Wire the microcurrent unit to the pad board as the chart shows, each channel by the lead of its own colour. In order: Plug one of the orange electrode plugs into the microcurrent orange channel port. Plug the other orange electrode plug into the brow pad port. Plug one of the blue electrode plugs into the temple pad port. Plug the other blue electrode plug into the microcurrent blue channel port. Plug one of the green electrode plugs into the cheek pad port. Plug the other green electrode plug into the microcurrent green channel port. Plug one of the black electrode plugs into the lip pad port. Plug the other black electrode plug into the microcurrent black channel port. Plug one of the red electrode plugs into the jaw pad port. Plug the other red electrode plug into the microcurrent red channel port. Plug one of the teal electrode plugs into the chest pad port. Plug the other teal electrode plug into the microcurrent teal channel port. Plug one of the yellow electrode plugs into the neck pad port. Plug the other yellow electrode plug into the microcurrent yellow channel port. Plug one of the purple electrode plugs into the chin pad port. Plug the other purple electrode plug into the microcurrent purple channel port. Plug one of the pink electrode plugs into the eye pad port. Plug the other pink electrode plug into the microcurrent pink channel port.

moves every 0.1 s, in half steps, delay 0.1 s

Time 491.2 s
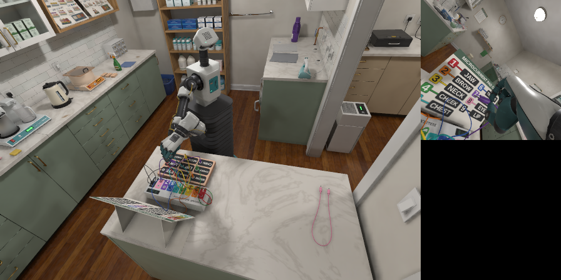C542 R430684408451585482464461415000t517538605i520553608m507545563r490542556l478542551e428700491

R449604507536502524500
R448604510536500524500
R444600515536498524500
R442598519536498524500
R439596522536498524500
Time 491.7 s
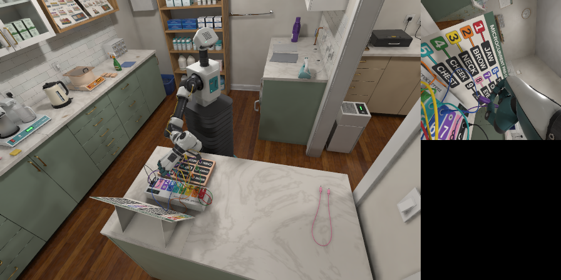C542 R418707410436577504469479407000t517538605i520553608m507545563r490542556l478542551e420705497

R440592524537498521500
R448578522530496518500
R460556518523496512500
R475532512514498508500
R486516508
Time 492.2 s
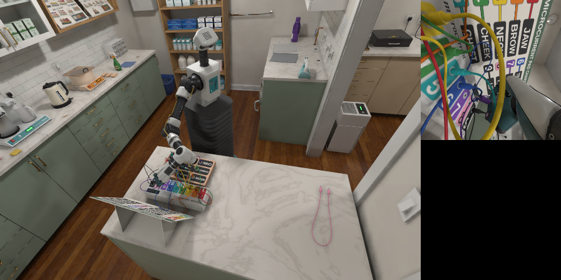C542 R405725415425563519473498404000t517538605i520553608m507545563r490542556l478542551e415707501

R496506505
R499500503500498500500
hold
R502496504500500500500
R502496504
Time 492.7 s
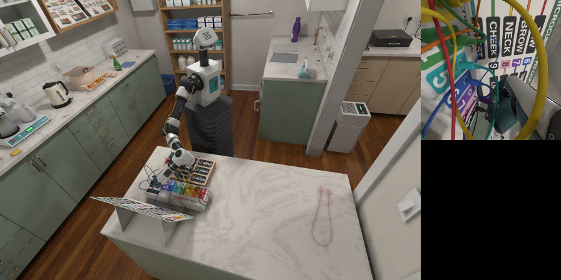C542 R404727415424562520474500403000t517538605i520553608m507545563r490542556l478542551e415707502

hold
hold
R499500498502500504500
R499504494501500506500
R498506492
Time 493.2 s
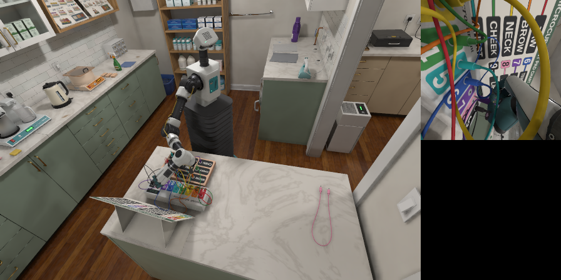C542 R404727415423561521473500404000t517538605i520553608m507545563r490542556l478542551e417708501

R498504496500500504500
R496506497
R494508501
R492508502
R492506502
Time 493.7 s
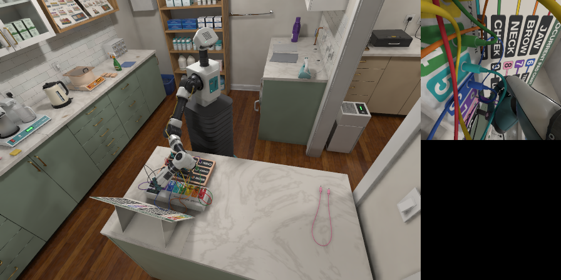C542 R403730414422559521473500404000t517538605i520553608m507545563r490542556l478542551e418709501

R494506501
R498504501
hold
hold
hold
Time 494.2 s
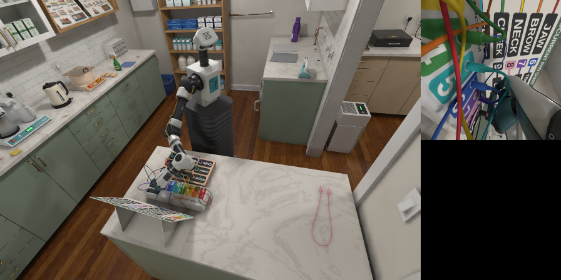C542 R402731413422559521473500404000t517538605i520553608m507545563r490542556l478542551e418710501

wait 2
R497498504
R496500502
R496500502
hold
R499498503
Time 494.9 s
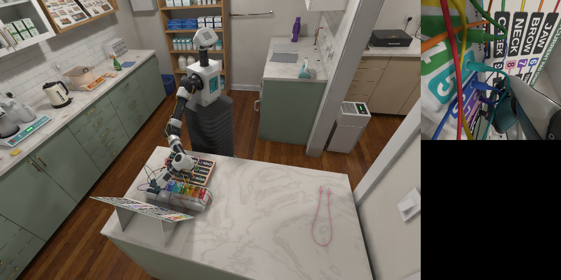C542 R401732413422559521473500404000t517538605i520553608m507545563r490542556l478542551e418710502

hold
hold
hold
hold
R501498502
R504500503
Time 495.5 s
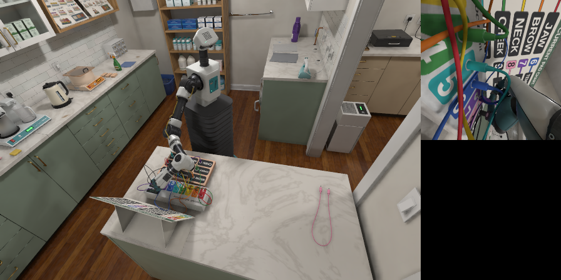C542 R401732413422559521473500404000t517538605i520553608m507545563r490542556l478542551e418710502

R508496502
R513492502502500504500
R520488503501500506500
R524490503503500510500
R527494503503500510500t503511494i502488492r500501499
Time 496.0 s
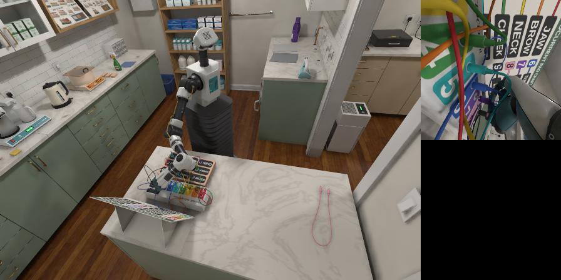C542 R404730413420556522473499404000t516538605i520553608m507545563r490542556l478542551e422711501

R530498504504500511500
R532502505503500510500
R534504504505498509500
R530506501504498507500
R523506501504500507500
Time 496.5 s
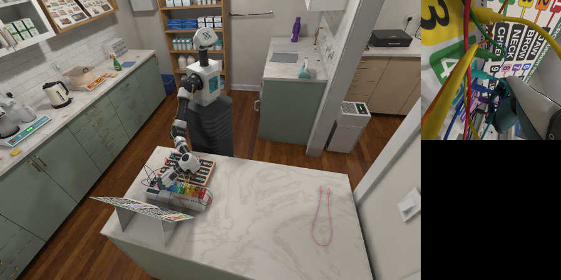C542 R409729414416549522474499403000t517538606i519554609m507545563r490543556l478542551e429713500

R513502502
R508500502
hold
hold
hold
hold
